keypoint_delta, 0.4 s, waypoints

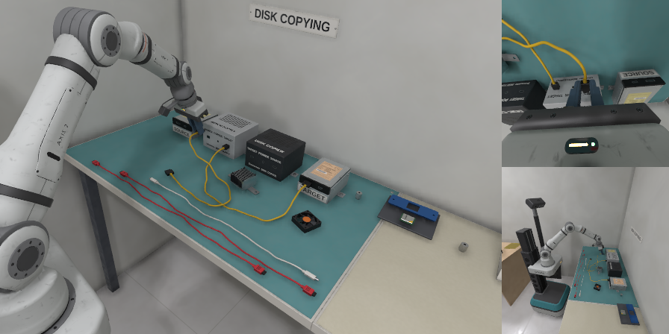R -145 536 1051, 23 94 27, -78 1 63, 16. Base. Camera 637, 4 54 84, 100 -7 0

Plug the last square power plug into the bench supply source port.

R501542515486500511510499491
